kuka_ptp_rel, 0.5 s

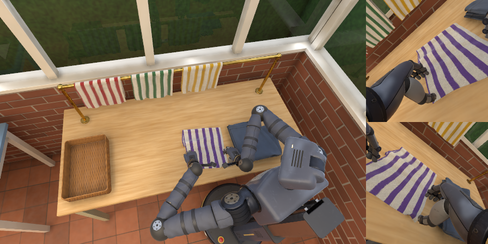R joints 81 3 -108 132 49 -115 151, 317 7 67, 5 6 -100, 93 -36 2, 56, tips 15 11 124, 21 82 125, 4 82 125, -12 83 121, -28 85 110. L joints 42 69 -64 138 39 -61 51, 404 196 59, -1 -4 -100, -93 36 0, 56, tips 15 -11 125, 21 -82 125, 4 -82 125, -12 -82 122, -27 -85 109. Torso joints 662. Base. Camera 99 494 1273, 41 -28 -87, -51 -86 3

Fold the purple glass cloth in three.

R: PTP_REL {A1 6.02, A2 5.61, A3 -2.23, A4 -3.02, A5 0.91, A6 8.25, A7 -4.60}
L: PTP_REL {A1 4.70, A2 -6.89, A3 -0.76, A4 -8.39, A5 3.08, A6 0.49, A7 -4.47}
